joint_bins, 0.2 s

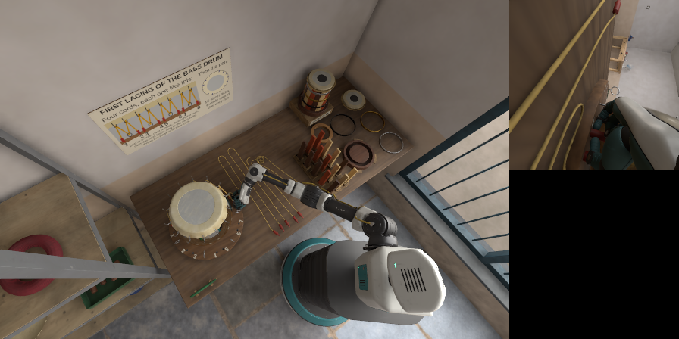R joints 47 29 49 86 -82 -152, 643 -327 26, 80 29 -53, -34 94 0, 4, tips 14 33 105, 18 60 108, 6 45 63, -10 43 56, -21 42 51. Torso joints 248. Base. Camera 533 39 1405, 0 -38 -92, -100 -9 3

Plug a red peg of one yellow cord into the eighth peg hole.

125 129 136 129 128 133 41 130 123 128 127 132 128 128 127 133 128 126 131 128 126 131 128 128 128 128
